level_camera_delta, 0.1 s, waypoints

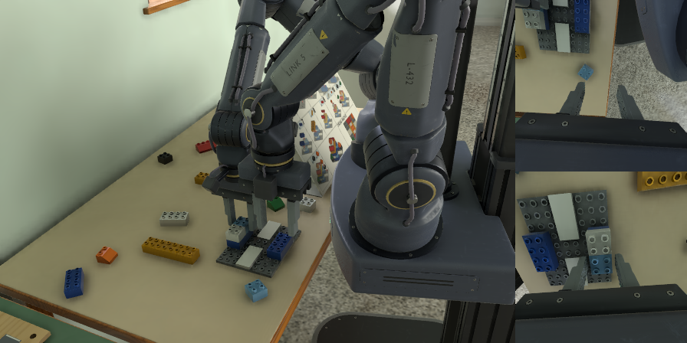R -76 595 831, 0 100 0, -89 0 45, 41. L 0 479 657, 0 100 0, 89 0 -45, 48. Base. Camera 639, -4 49 87, 100 7 0

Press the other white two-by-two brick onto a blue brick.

R498483505500500500500 L504497519500488500500 B500500500
